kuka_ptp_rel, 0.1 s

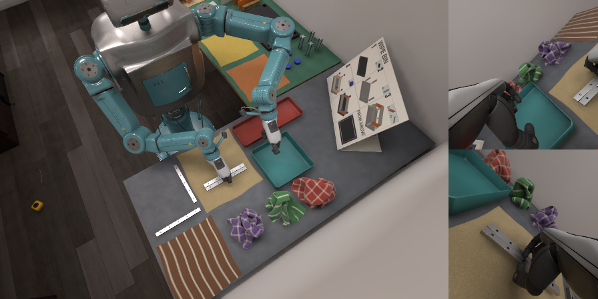R joints 54 1 -58 80 6 -82 58, 573 16 766, 0 0 -100, 100 -2 0, 4, tips 18 33 106, 18 59 107, 6 45 63. L joints 98 49 -96 103 55 -60 60, 594 223 883, -1 0 -100, -100 8 0, 32, tips 15 -15 109, 15 -79 109, 6 -44 74. Torso joints 235. Base. Camera 912 -132 1781, -40 19 -90, 51 86 -5

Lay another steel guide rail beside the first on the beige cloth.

R: GRIP(3.1)
R: SET_thumb({thumb_x -0.1, thumb_y -3.2, thumb_z 1.1})
R: SET_index({index_x -0.1, index_y 1.9, index_z 0.8})
